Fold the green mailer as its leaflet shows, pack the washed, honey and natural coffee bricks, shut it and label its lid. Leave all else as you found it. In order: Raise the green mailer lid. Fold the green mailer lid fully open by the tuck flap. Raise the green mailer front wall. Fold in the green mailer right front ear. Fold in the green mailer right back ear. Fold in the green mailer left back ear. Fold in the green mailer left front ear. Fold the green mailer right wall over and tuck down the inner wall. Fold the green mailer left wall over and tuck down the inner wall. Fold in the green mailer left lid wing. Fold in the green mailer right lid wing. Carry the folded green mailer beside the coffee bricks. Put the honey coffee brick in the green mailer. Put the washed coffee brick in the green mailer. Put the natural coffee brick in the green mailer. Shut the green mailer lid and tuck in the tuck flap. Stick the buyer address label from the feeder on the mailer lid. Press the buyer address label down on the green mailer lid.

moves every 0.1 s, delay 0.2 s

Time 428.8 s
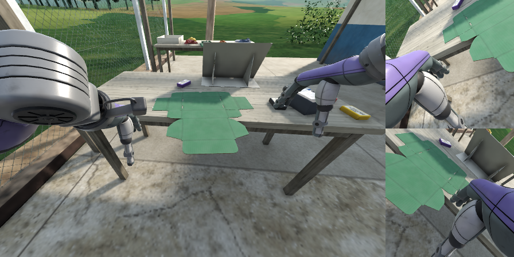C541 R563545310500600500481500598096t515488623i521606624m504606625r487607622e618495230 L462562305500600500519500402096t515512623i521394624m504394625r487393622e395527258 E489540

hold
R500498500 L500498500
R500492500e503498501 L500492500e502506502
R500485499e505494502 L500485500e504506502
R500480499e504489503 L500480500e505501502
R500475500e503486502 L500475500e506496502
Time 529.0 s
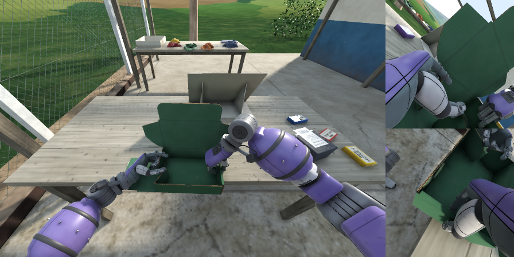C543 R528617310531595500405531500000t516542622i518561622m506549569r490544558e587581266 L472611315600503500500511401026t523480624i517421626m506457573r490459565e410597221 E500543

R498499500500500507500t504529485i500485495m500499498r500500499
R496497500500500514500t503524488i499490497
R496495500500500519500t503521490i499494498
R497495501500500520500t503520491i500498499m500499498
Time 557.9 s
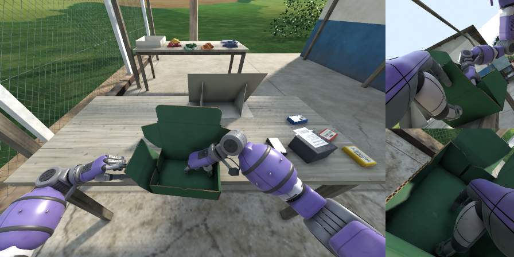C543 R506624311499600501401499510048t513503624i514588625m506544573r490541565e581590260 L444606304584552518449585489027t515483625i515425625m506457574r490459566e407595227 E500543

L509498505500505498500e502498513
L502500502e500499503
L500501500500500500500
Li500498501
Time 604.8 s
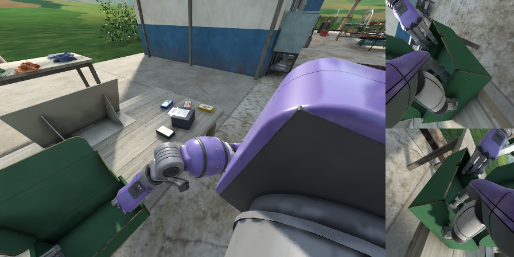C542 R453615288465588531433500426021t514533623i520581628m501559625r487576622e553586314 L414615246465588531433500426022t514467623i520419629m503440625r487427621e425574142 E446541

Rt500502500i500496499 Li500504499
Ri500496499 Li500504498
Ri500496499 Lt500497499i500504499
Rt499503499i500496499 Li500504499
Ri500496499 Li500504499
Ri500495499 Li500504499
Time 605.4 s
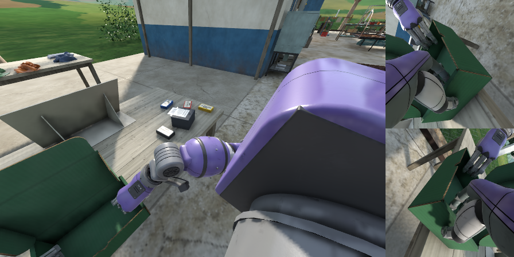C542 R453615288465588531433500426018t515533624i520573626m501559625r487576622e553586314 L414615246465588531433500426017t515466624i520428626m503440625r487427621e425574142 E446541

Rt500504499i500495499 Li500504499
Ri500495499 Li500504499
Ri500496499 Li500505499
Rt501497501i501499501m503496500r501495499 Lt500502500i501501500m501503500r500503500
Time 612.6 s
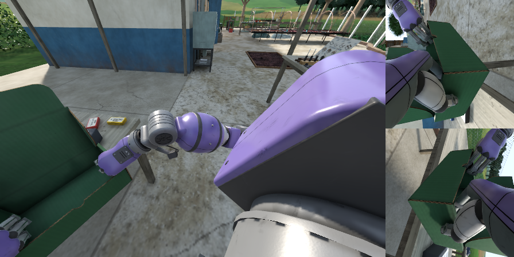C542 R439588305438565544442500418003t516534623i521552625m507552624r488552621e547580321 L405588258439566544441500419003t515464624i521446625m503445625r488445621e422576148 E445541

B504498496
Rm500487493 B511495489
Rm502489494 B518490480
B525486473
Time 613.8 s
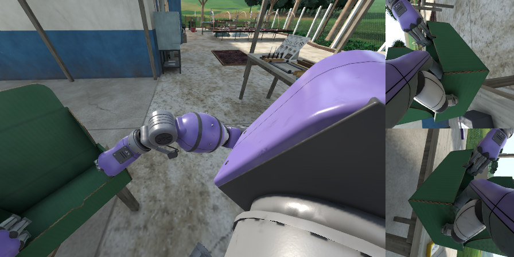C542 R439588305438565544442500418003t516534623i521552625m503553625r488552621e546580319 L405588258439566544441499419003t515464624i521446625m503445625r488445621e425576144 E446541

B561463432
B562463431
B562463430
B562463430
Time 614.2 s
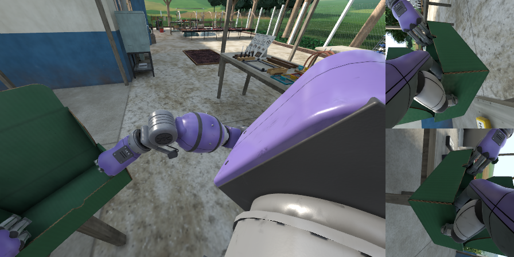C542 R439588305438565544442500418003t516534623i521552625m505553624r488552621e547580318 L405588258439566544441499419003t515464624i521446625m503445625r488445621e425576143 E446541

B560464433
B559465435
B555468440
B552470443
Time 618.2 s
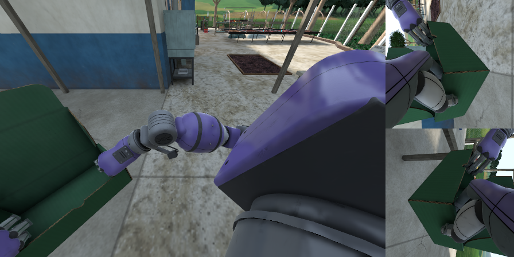C542 R438588305438565544442500418003t516534623i521552625m505553624r488552621e552580317 L405588258439565544441499419003t516464624i521446625m506445625r487445621e422576148 E445541

B573474572
B573474573
B572474572
B572474573
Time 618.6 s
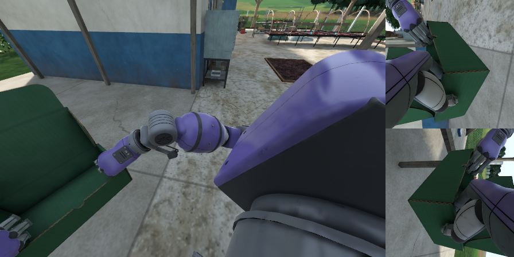C542 R439588305438565544442500418003t516534623i521552625m505553624r488552621e552580317 L405588258439566544441499419003t516464624i521446625m506445625r487445621e422576147 E445541

B572474572
Lt505463480r501509495 B573474573
B573474573
B573474573
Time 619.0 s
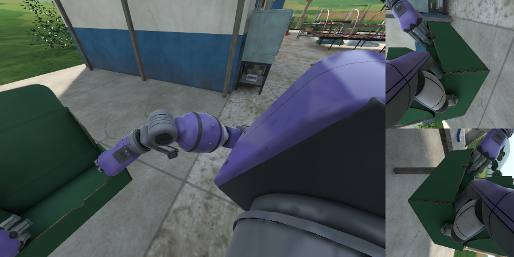C542 R439588305438565544442500418003t516534623i521552625m505553624r488552621e552580317 L405588258439566544441499419003t516464624i521446625m506445625r487445621e422576147 E445541

B572474572
B570474570
B569475569
B568475568
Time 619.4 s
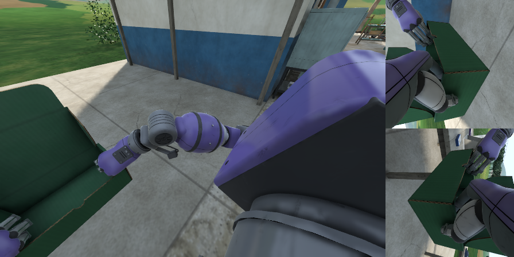C542 R439588305438566544442500418003t516534623i521552625m505553624r488552621e552580317 L405588258439566544441499419003t516464624i521446625m506445625r487446621e422576147 E446541

B566476567
L500500499501499500500 B567476568
B564477564
B563476563
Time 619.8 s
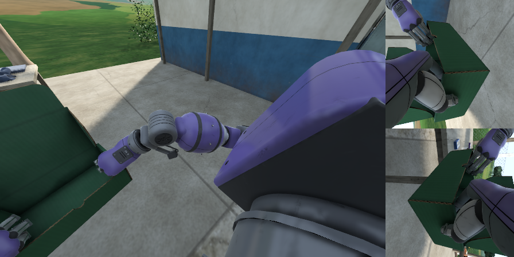C542 R439588305438566544442500418003t516534623i521552625m505553624r488552621e552580317 L405588258439566544441499419003t516464624i521446625m506445625r487445621e422576147 E445541

B561477561
B559478559
B556479556
L500499498 B554479555
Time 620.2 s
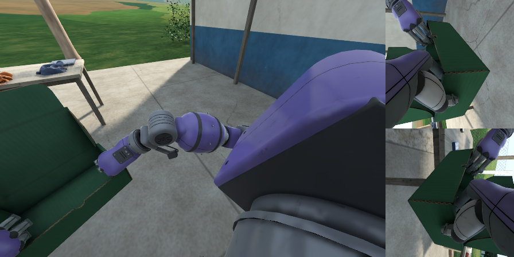C542 R439588305438566544442500418003t516534623i521552625m505553624r488552621e551580317 L405588258438565544441499419003t516464624i521446625m506445625r487445621e422576147 E445541

B551480552
B549481550
B546483546
B544483544
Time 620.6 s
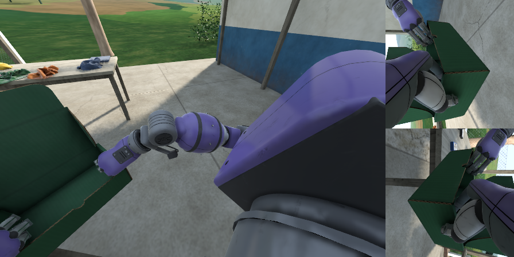C542 R439588305438566544442500418003t516534623i521552625m505553624r488552621e550580318 L405588258438566544441499419003t516464624i521446625m506445625r487445621e422576147 E446541

B541484541
B538485538
B534486534
B531487532
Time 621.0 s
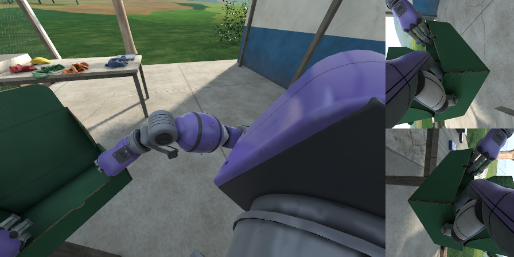C542 R439588305438566544442500418003t516534623i521552625m505553624r488552621e550580319 L405588258439566544441499419003t516464624i521446625m506445625r487445621e422576147 E446541

B527489529
B524490525
B521491521
B517493517
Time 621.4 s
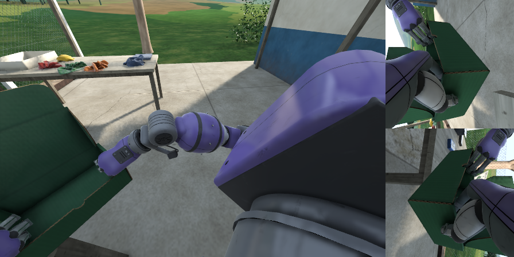C542 R439588305438566544442500418003t516534623i521552625m505553624r488552621e549580319 L405588258438566544441499419003t516464624i521446625m506445625r487445621e422576148 E446541

B514494514
B511495512
B508497508
hold
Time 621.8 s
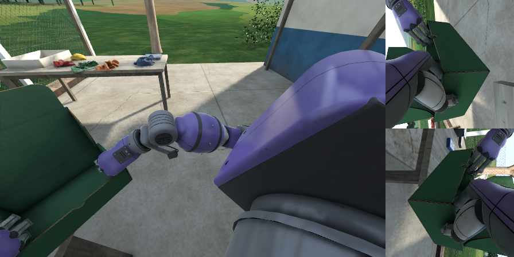C542 R439588305438565544442500418003t516534623i521552625m505553624r488552621e548580320 L405588258438565544442499419003t516464624i521446625m506445625r487445621e422576148 E446541

B501498504
Li498521490m499514492 B500495512
B500489526
B501483539
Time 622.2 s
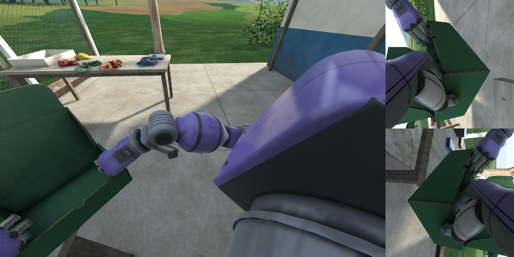C542 R439588305438565544442500418003t516534623i521552625m505553624r488552621e548580321 L405588258439565544442500419003t516464624i521446625m506445625r487445621e422576149 E446541

Lt506463480m503512494 B502477551
B502473561
B502470570
Lm501513493r502509496 B503468573
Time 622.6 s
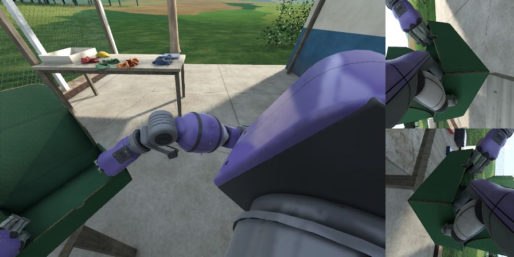C542 R439588305438565544442500418003t516534623i521552625m505553624r488552621e549580319 L405588258439565544441499419003t515464624i521446625m503446625r487446621e420576150 E445541

B503467575
B503467576
B503468574
B503470569
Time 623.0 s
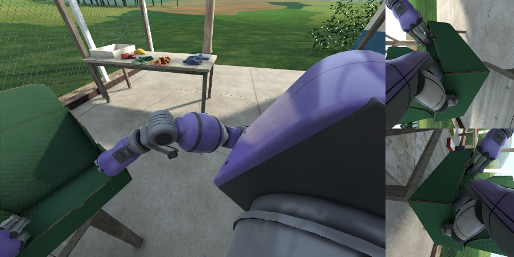C542 R439588305438565544442500418003t516534623i521552625m505553624r488552621e549580319 L405588258439565544441499419003t515464624i521446625m502446625r487445621e419576150 E445541

B502473562
B501478552
B501482541
B501488529
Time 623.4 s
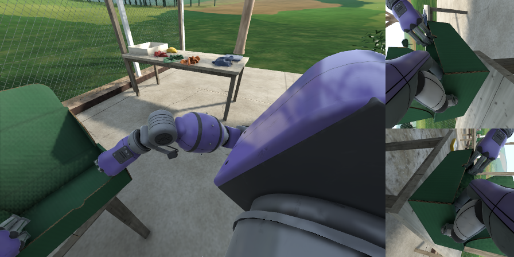C542 R439588305438565544442500418003t516534623i521552625m505553624r488552621e548580319 L405588258439565544441499419003t515464624i521446625m502446625r487446621e420576149 E446541

B500494515
hold
hold
hold
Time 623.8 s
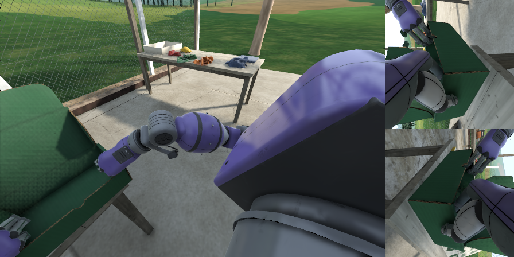C542 R439588305438565544442500418003t516534623i521552625m505553624r488552621e547580321 L405588258439566544441499419003t515464624i521446625m502446625r487446621e422576148 E446541

hold
hold
hold
hold
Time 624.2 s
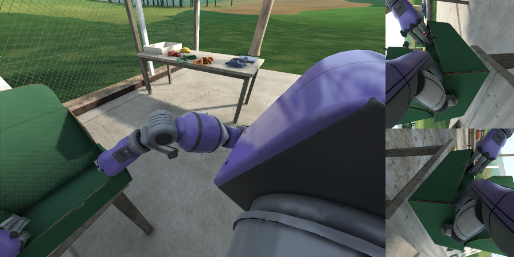C542 R439588305438565544442500418003t516534623i521552625m505553624r488552621e547580321 L405588258438565544441499419003t515464624i521446625m502446625r487446621e422576148 E446541

E510500
E533501
Lt504463480m503513492r501508496 E566502
E600503
E626504
E638504
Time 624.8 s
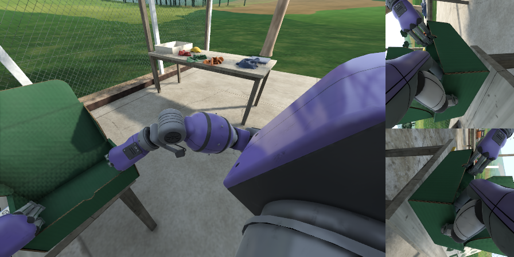C542 R448588311443565550434500425003t516534623i521552625m505553624r488552621e557580316 L409588268444565550433499426003t515464624i521446625m501446625r487446621e414576157 E452542

E635504
E617503
E584503
hold
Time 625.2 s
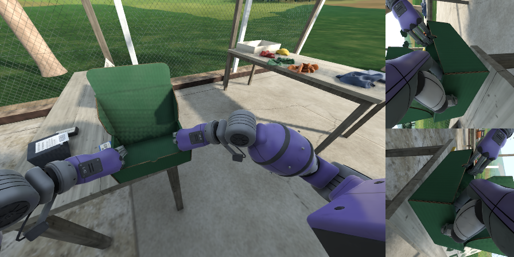C543 R500587326478565572404500471003t516534623i521552625m505553624r488552621e596580273 L445588309478566572404499472003t514464624i521446625m501446624r487446621e391575213 E483542

hold
Lm504514492
hold
hold
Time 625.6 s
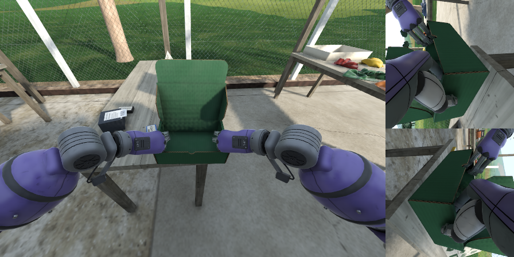C543 R529587322499565576400500499003t516534623i521552625m505553624r488552621e606579244 L471587322499566576400499500003t514464624i521446625m501446624r487446621e392575244 E500543

hold
hold
R498504516500499500500 L498504513500498499500
R496508532500498500500 L496508527500497499500
R495510539500497500500 L495510533500497500500
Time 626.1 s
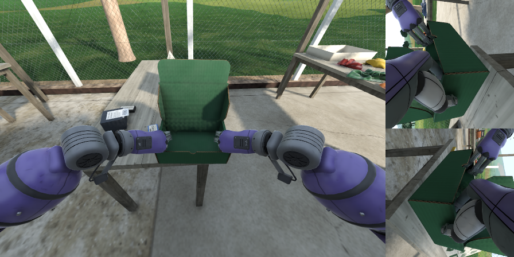C543 R529587323500565576400500499003t516534623i521552625m505553624r488552621e606579243 L472587322500566576400499500003t514464624i521446625m501446624r487446621e392575245 E500543

R495511539500497500500 L495510533500496500500
R495512537500497500500 L495512531
R495515534500498501500 L495514529501497499500
R496522527500499501500 L496522522501497499500t504463480i499521489m504515491
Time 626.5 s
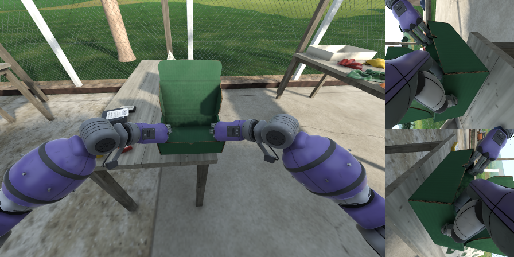C543 R527592339496565575400501495003t516534623i521552625m505553624r488552621e600580252 L470592336496566575400499496003t514464624i521446625m501446624r487446621e397577250 E500543

R498530518500499500500 L498530515
R499535508 L499534507
R500535502 L500535501m501513492
R500527499 L500527499
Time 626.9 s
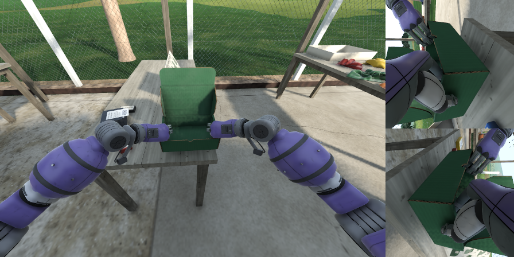C543 R526602349494566575400500492003t516534623i521552625m505553624r488552621e594582258 L468602345495566575400500493003t514464624i520446625m504446624r487445621e401580253 E500543

R500517499 L500517499
R500512500 L500511500m500513493
R500509500 L500508500
R500505500 L500504500
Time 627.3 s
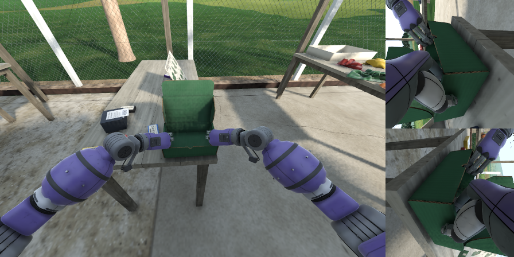C543 R526613349494565575400500492003t516534623i521552625m505553624r488552621e592585256 L468613345495566575400500493003t514464624i520446625m505446624r487445621e402583250 E500543

hold
hold
L500500500
hold
hold
L500500501
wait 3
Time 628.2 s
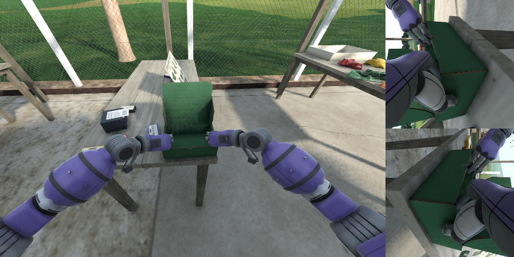C543 R526614349494565576400500492003t516534623i521552625m505553624r488552621e592586255 L468615345495566575400500493003t514464624i520446625m504446625r487446621e403584250 E500543

Rt499521492i500490496m500493497r500497499 L500499500500500501500t502480492i500511495m501507496r501504498
Rt500501500i500499500m500499500r500499500 Lt500501500i500501500m500501500r500501500
Rt500499500i500501500m500501500r500501500 Li500499500m500499500r500499500
Rt500499500i499502500m500502500r500502500 Lt500501500i500498500m500498500r500498500
Rt500499499i500502499m500502499r500503499 Lt500501500i500498500m500498500r500497500
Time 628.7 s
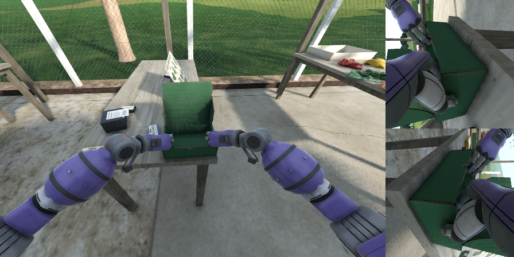C543 R525614349494565575400500492005t515533624i521553625m505553625r487553622e592586255 L468614345494566575400499494006t515466624i520445625m504445625r487445621e403584250 E500543

Rt500498500i500503500m500503500r500503500 Lt500502500i500498500m500497500r500497500
Rt500493500i500511500m500510500r501510500 Lt500508500i500491500m500491500r500491500
Ri500512500m499510500r500510500 Lt500507500r500491500
Rt500497500i500509500m499508500r500509500 Lt500504500i501493500
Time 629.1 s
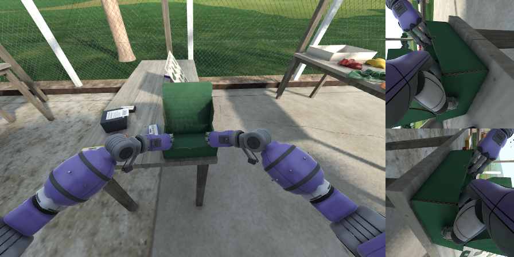C543 R526614349494566575400500492011t515531624i521556625m505556625r488556621e592586255 L468614345494566575400499493011t514468624i520442625m504442625r487442621e403584250 E500543

Ri500503500 Li501497500m500497500
Rt500502501
Rr500501500
hold
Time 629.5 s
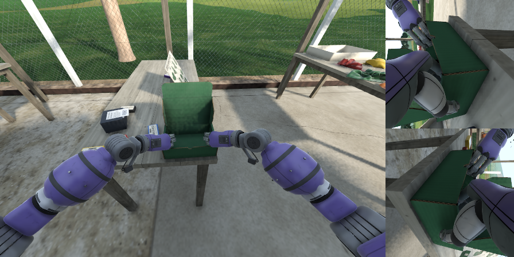C543 R526614349494566575400500492025t515526624i521567625m504566625r488566621e592586255 L468614345494566575400499493024t514473624i521434625m504434625r487434621e403584250 E500543

hold
hold
R500492499493500500500t500494500i500506501m500506501r500506500 L500493500494500499500t501506500i500494500m500494500r500494501
R500484498486500499500t500489500i500511501m500512501r500511500 L500485499487500498500t501511500i500488500m500488500r500488501
R500480498483500498500t500484499i500516500m500516500r500513500 L500481499484500498500t500516500i500483500m500484500r500483500
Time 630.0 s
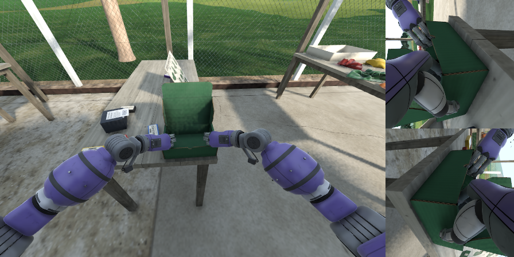C543 R526614349494566575400500492023t515527625i521566625m504566625r488567621e592586255 L468614345494566575400499493025t514473624i521434625m504433625r487433621e403584250 E500543

R501481497482501499500t500482500i500518500m500518500r500515500 L500483498483500499500t500518500i500482500m500482500r500482500
R503480496482503500500t500481500i500518500m500518500r500518500 L499482497483498498500t500519500i500482500m500482500r500483500
R505482495483506501500t500481500i500518500m500518500r500520500 L497482496484496497500t500519500i500483500m501482500r500482500
R509484494486511502500t500482499i500514500m500518500r500517500 L493483494486492496500t500518499i500484499m501482500r500483500
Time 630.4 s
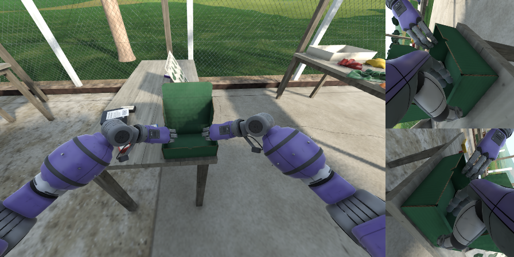C543 R526607347496581558400500493054t515512624i521582626m504582625r488581622e591580263 L468608344496580560400500493056t515488624i521417625m503417625r487417622e403579258 E500543

R513488493489515503500t500483495i500517495m500518497r500519497 L489487492490487496500t500518496i500483496m500482497r501483497
R516489492491517504500t500484493i500515493m500516494r500516495 L487489490492484495500t500516494i500485494m500485495r501485495
R517489491492517504500i500514493r500512495 L487490490492484495500m500490495r500489495
R516491491492517504500t500494497i500511494 L486492490493484495500t500506496
